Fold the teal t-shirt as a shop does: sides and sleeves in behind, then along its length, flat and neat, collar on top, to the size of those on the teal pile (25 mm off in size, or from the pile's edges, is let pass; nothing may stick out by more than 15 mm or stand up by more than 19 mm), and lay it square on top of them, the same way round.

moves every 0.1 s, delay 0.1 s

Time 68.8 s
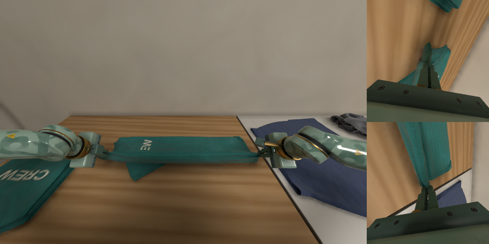C534 R580601339500582557501443582004e630544257 L419601340500582557501443582003e373522263 E500534

R500485514502500500500 L500485513502500500500
R500484513 L500484513
R500485512 L500485513501500500500
R501485512501500500500 L500484512501500500500
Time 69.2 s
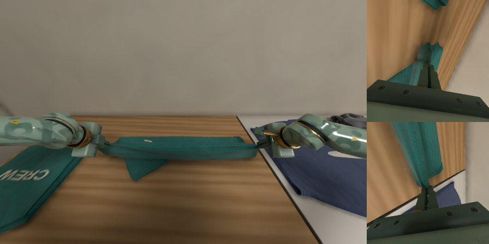C534 R580594345500581559501441581004e629543260 L419594346500581559501441581003e376518265 E500534

R501484511502500500500 L500484510
R500483509 L500483508502500500500
R500484506501500499500e497491504 L499484507
R500483505502500500500 L499483505502500500500
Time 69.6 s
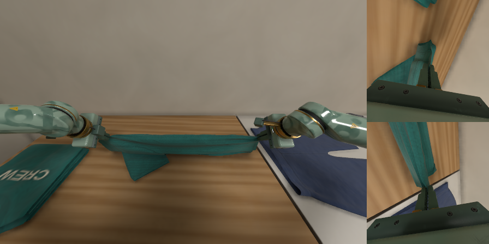C534 R580588349500580560501440580004e627541262 L419588351500580560501440580003e378515266 E500534

R500482503502500500500 L500482503e499497496
R501481502502500500500 L500481502502500500500
R500481502502500500500 L500481502502500500500
R500482501502500500500 L499482501502500501500
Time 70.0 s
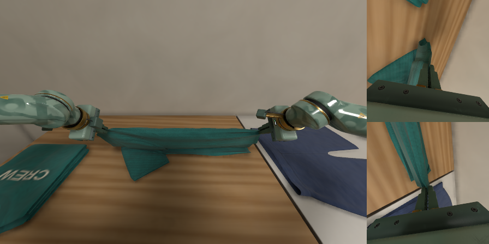C534 R580580351500578562501438578004e627538262 L419580353501578562501438578003e377513264 E500534

R500484501502500499500 L500484501502500500500
R501486501 L500486501
R500488500501500500500 L500488500501499500500
R500491500501500500500 L500491499
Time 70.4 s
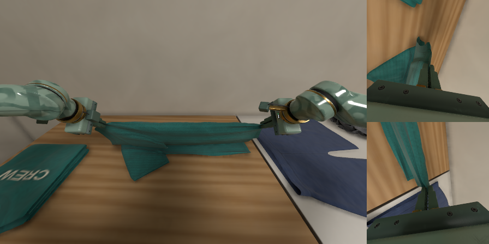C534 R580574352500577564501436577004e627536262 L419574353501577564501436577003e378511262 E500534

R501493499 L500494499501500500500
R500496500501500500500 L499496500
hold
hold
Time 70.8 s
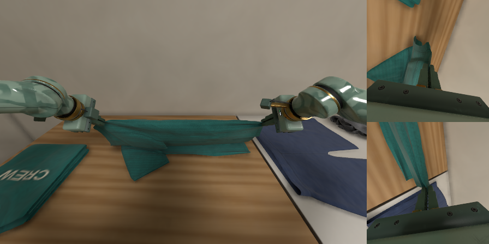C534 R580572352500576565501435576004e627535262 L419572353500577564501436577003e378510261 E500534

hold
hold
hold
hold
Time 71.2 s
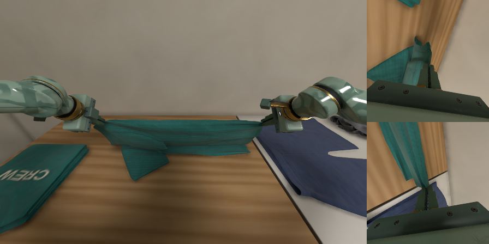C534 R580572352500576565501435576004e627535262 L419572353500577564501436577003e377510261 E500534

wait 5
R501497501 L500497502
R500494503 L500494504501500501500
R500491507501501500500 L500492507
R500489509 L500490509502500500500
R500487512502500500500 L500487512
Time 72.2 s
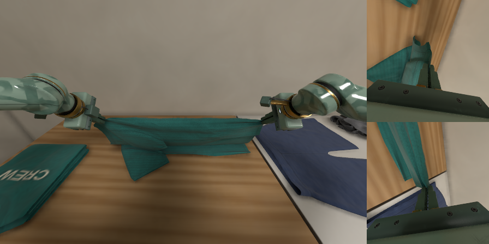C534 R580570353500576565501435576004e626534263 L419570355500576565501435576003e379509262 E500534

R500486513 L500485513502500500500
R501486514502500499500 L501485514502500500500
R501486514502501499500 L500486514502500500500
R500486514502500500500 L500486514502500500500
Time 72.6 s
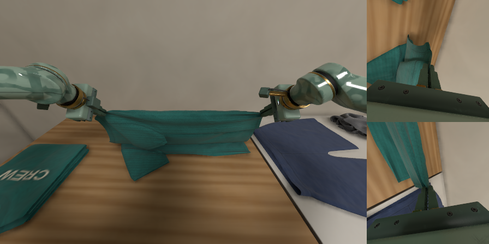C534 R580565359501575566501434575004e624532267 L419565361500575567501433575003e381507264 E500534

R500486514502500500500 L500486515502500500500
R500486515502500500500 L500486515502500500500
R500486515502501500500 L500486515502500500500
R500487515502500500500 L500486515503500500500
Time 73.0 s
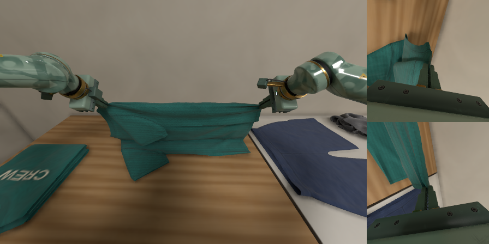C534 R580559366501573568501432573004e621531270 L419559367500573568501432573003e384506267 E500534

R500487515502500500500 L500487515
R500487515502500500500 L500488515502499500500
R500487515502500500500 L500487516502499500500
R500489514502500500500 L500488514502500500500
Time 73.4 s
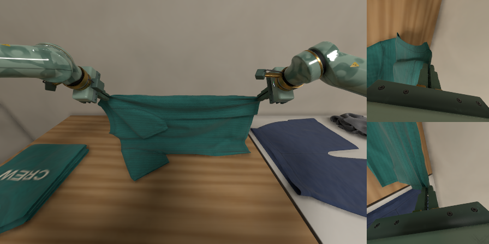C534 R580554373501572570501430572004e617529274 L419554374500571570501430571003e388505271 E500534

R500490512 L499490512502500500500
R500492509502500499500 L499492509
R500494506 L500494506
L500497503501500500500
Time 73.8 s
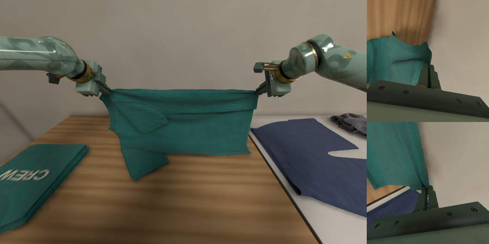C534 R580550378501570571501429570004e614527278 L419550380500570571501429570003e391505274 E500534

hold
hold
hold
hold
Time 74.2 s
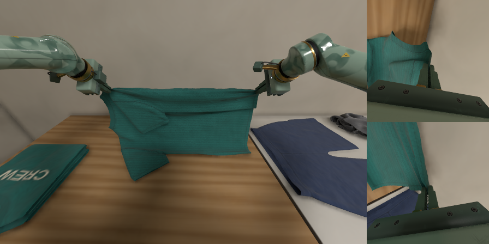C534 R580549379501570572500428570004e613527278 L419549381500570572501428570003e391505274 E500534

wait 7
R500500498 L500500497
R500501496 L500501495
R501502493 L499502493e494502496
R501503491 L499503491e493502495
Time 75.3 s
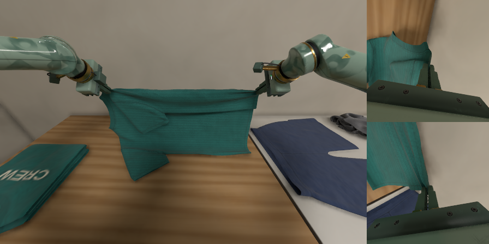C534 R580550378501570572501428570004e614527278 L419550380500570572501428570003e391505274 E500534

R500505489499500500500 L500505489499500500500e493501493
R499507488 L500506487
R500508486 L499508486
R500508485499500501500 L499508485499500500500
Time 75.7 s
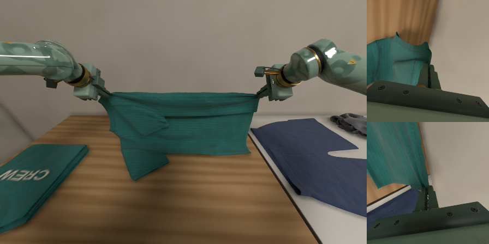C534 R580553374501570571501429570004e616528275 L419553375500570571501429570003e388505271 E500534

R501509485 L500508485
R500510486499500500500 L500509486499500500500
R501511487 L500510486499500500500
R500511487498500500500e506500492 L499511486498500500500
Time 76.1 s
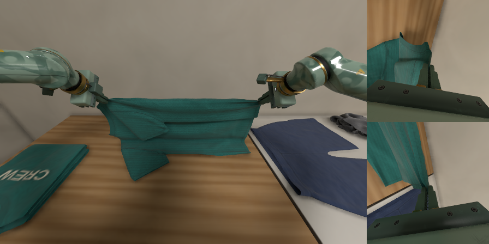C534 R580557368500571570501430571004e620530271 L419557369501571570501430571003e385506268 E500534

R500511487 L499512487
R500511487498500500500 L500512487499500500500
R501513487 L500513487498500500500
R501512487498500500500 L500512488
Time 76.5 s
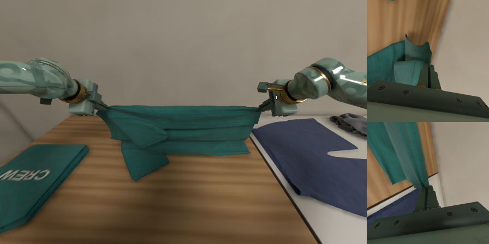C534 R580563362500573568501432573004e623532268 L419563364501573569501431573003e382507266 E500534

R500512487 L499512488499500500500
R500512487499500500500 L499512487498500500500
R500512488498500500500 L500512487e494506496
R501512488 L500512487498500501500e493508496
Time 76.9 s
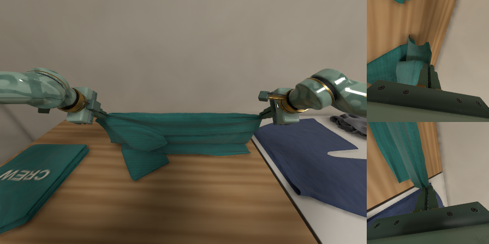C534 R580568357500574567501433574004e625534265 L419568359501575567501433575003e380508264 E500534

R500512487498500500500 L500512487498500500500e494506496
R500511487498500499500 L500512487498500500500
R501511487498500499500 L499512487498500500500
R500512487498500500500 L499512487498500500500
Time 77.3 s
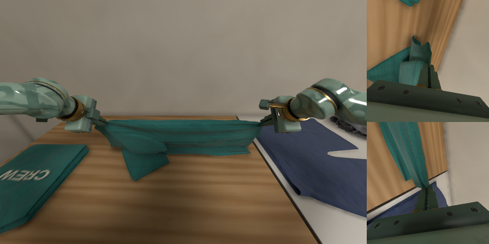C534 R580574352501576565501435576004e627535263 L419574353501576564501436576003e377511262 E500534

R500511488 L500511488498500500500
R500510489498501500500 L500510488
R500508490 L500508490499500500500
R501507492499500500500 L499506492499500500500
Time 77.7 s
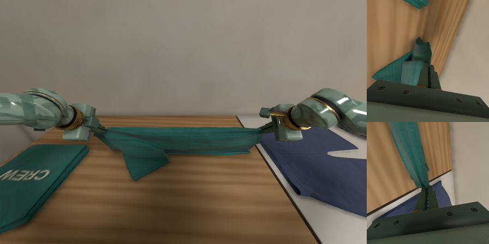C534 R580578347501578562501438578004e628537260 L419578348501578563501437578003e375513260 E500534

R501505494499500500500 L500505494
R500503496499500500500 L500503496499500501500
R500501497 L499502498
hold
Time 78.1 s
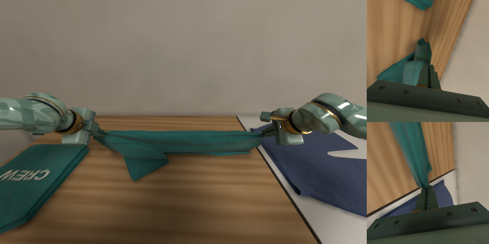C534 R580581345501579562501438579004e629538259 L419580346500579562501438579003e375513260 E500534

L500499499
hold
hold
hold
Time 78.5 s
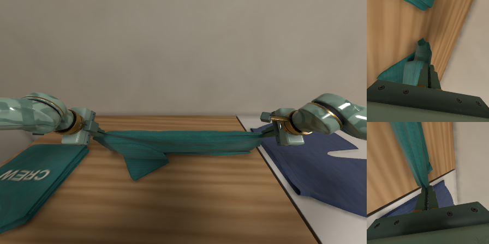C534 R580581345501579562501438579004e629538259 L419581346500579562501438579003e375513260 E500534

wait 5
L500500499
R500501498 L500501498
R500502497 L500502497
R500504495499500500500 L500504495499499500500
R500505494 L499505493
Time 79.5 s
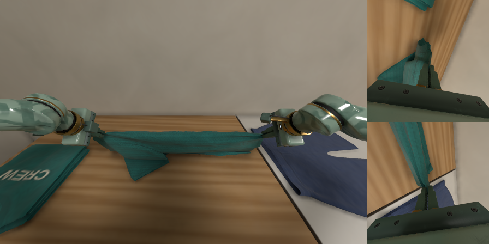C534 R580581344501579562501438579004e629538259 L419581346500579562501438579003e375513259 E500534

R500507492499500500500 L499506492499500500500
R500508491499500500500 L500508491
R501510489499500500500 L500510489499500500500
R501511488498500499500 L500511488498500500500
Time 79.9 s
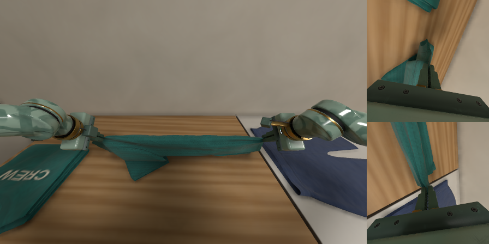C534 R580584341500580560501440580004e630539257 L419584343500580561501439580003e374515259 E500534

R500511488 L500511488498500500500
R500511488498500500500 L499511488498500500500
R500511488 L499512488498500500500
R500511488498500500500 L500511488e495511497
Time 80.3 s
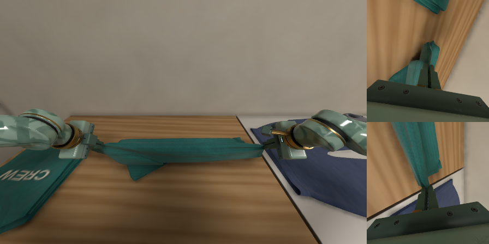C534 R580589336501581558501442581004e631541255 L419589338500581558501442581003e372517257 E500534

R500512488 L500511489498499500500e495511498
R500512488498500500500 L500511488e496507497
R501511488 L500511488498500500500e497504497
R500511488498500500500 L500511487e496506496
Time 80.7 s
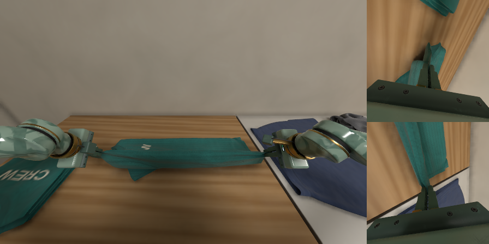C534 R580594331501583556501444583004e632542252 L419594333500583556500444583003e370520256 E500534

R500511488 L499511488498500500500e496506496
R500511488498500500500 L499512488498500500500e497505497
R500511488 L500511488498500500500
R500511488498500500500 L500511488498500500500
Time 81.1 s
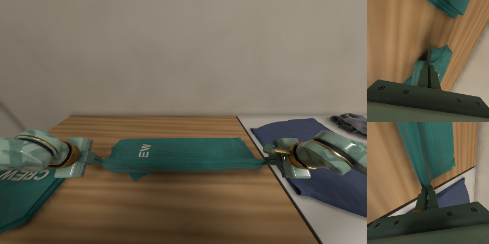C534 R580599326500584554501446584004e633544250 L419599328501584554500446584003e368523254 E500534

R501512488498500500500 L500512489498500500500
R501512490498500499500 L500513490498500500500
R500513490497500499500 L500513490497500500500
R500514490497500500500 L500513490497500500500
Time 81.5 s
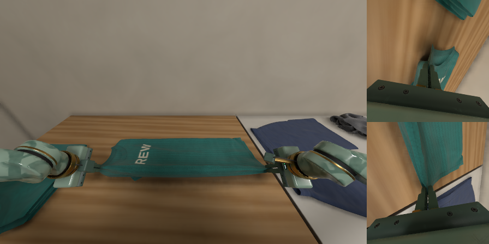C534 R580605322501585552501448585004e634545248 L419604323501585552500448585003e368525254 E500534

R500514491497500500500 L500514491497500500500
R500514493497500500500 L500515493497500500500
R500513495 L499514495
R500512496 L499512496
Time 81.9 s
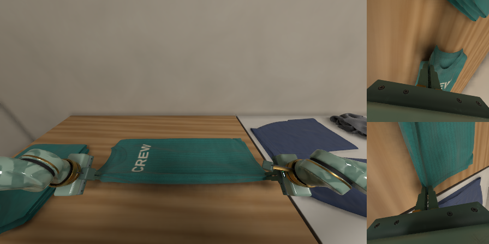C534 R580611318501588548501452588004e634547248 L419611320501587548500452587003e368527255 E500534

R500510497 L500510497
R500509498 L500508498
R500507499 L500506499
R500504499 L500504499
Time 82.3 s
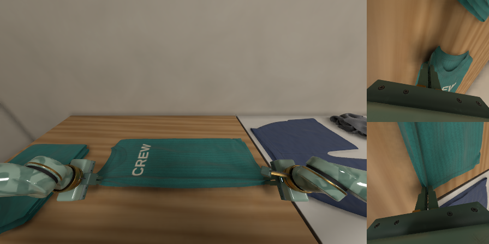C534 R580615317501588548501452588004e634548248 L418615319501588548501452588003e368529257 E500534

R500502499 L500502499
hold
hold
hold
